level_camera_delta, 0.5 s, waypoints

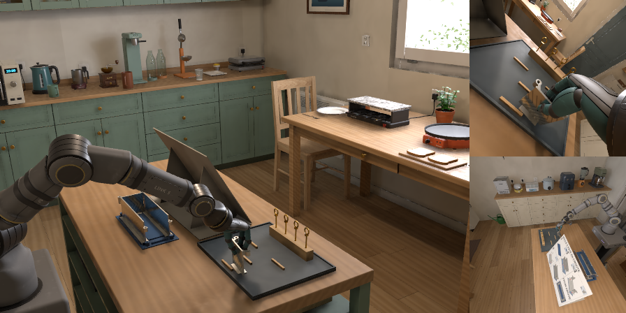R -17 641 1157, 0 99 10, 86 -5 50, 0, tips 13 31 105, 18 44 105, 3 43 106. Base. Camera 716, -1 31 95, 100 4 0

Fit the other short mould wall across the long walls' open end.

R375463552495567499499t500506498i500497499m500497499 B500500500
